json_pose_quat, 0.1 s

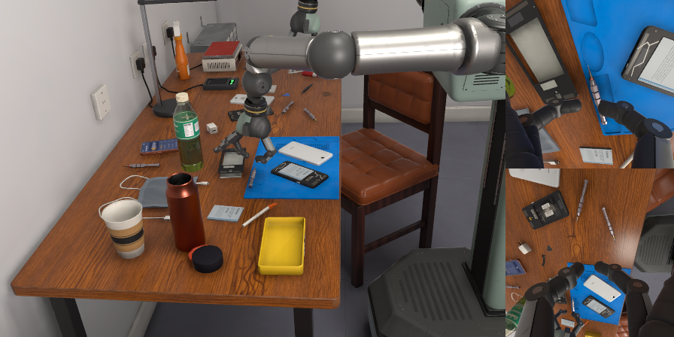R 468 -292 215, 17 0 -99, -99 1 -17, 13, tips 0 -17 145, 23 102 129, 0 14 147, -23 102 129. L 619 51 50, 14 -5 -99, -89 44 -15, 19, tips 0 19 129, 23 -103 129, 0 -18 130, -23 -101 131. Base. Camera 505 1360 770, 8 -87 -49, -100 -4 -8
{"right": {"position": [0.468, -0.292, 0.215], "rotation": [0.059, -0.702, 0.707, -0.060], "gripper": 0.013, "thumb": [0.000, -0.017, 0.145], "index": [0.023, 0.102, 0.129], "middle": [0.000, 0.014, 0.147], "ring": [-0.023, 0.102, 0.129]}, "left": {"position": [0.619, 0.051, 0.050], "rotation": [0.044, -0.528, 0.846, -0.059], "gripper": 0.019, "thumb": [0.000, 0.019, 0.129], "index": [0.023, -0.103, 0.129], "middle": [0.000, -0.018, 0.130], "ring": [-0.023, -0.101, 0.131]}, "base": [0.000, 0.000, 0.000]}

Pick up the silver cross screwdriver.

{"right": {"thumb": [0.000, -0.017, 0.146]}, "left": {"position": [0.620, 0.050, 0.048], "rotation": [0.081, -0.657, 0.744, -0.084], "index": [0.023, -0.104, 0.129], "ring": [-0.023, -0.104, 0.128]}}
